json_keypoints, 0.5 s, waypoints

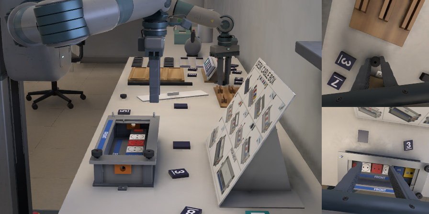R 443 -341 178, 0 0 -100, -1 -100 0, 70. L 720 502 15, 0 0 -100, -87 -50 0, 24. Base. Camera 488 -1677 533, -2 96 -28, 100 2 0
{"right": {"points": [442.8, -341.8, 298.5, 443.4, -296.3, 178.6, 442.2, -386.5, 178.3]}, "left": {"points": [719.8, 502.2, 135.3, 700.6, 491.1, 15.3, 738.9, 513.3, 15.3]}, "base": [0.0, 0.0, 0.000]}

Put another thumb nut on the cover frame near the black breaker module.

{"right": {"points": [443.4, -342.0, 298.2, 443.9, -296.5, 178.4, 442.7, -386.7, 178.0]}, "left": {"points": [718.6, 499.9, 159.0, 710.0, 495.1, 39.0, 727.3, 505.1, 39.1]}, "base": [0.1, 0.0, 0.000]}
